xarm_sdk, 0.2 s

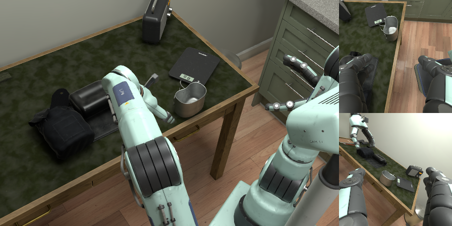R 220 -490 325, 98 13 -16, 18 -91 37, 152, tips 0 -92 177, 15 90 178, -15 90 178. L 526 -205 245, -2 -57 -82, -99 11 -6, 120, tips 0 72 176, 15 -70 178, -15 -70 178. Camera 21 536 1265, 33 -56 -76, -82 -57 6
right.set_servo_cartesian([219.5, -490.1, 324.7, 113.0, -66.1, 76.3])
right.set_gripper_position(850)
right.move_thumb(0.0, -91.8, 176.7)
right.move_index(15.2, 90.1, 178.2)
right.move_middle(-15.2, 90.1, 178.2)
left.set_servo_cartesian([526.5, -204.6, 244.8, -176.0, -34.4, -98.6])
left.set_gripper_position(668)
left.move_thumb(0.0, 71.8, 176.4)
left.move_index(15.2, -70.4, 178.2)
left.move_middle(-15.2, -70.4, 178.2)

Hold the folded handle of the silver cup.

right.set_servo_cartesian([219.6, -489.8, 325.0, 112.9, -66.1, 76.5])
left.set_servo_cartesian([531.0, -251.9, 222.5, -176.6, -40.8, -99.8])
left.set_gripper_position(669)
left.move_thumb(0.0, 72.0, 177.1)
left.move_index(15.2, -71.0, 178.2)
left.move_middle(-15.2, -71.0, 178.2)
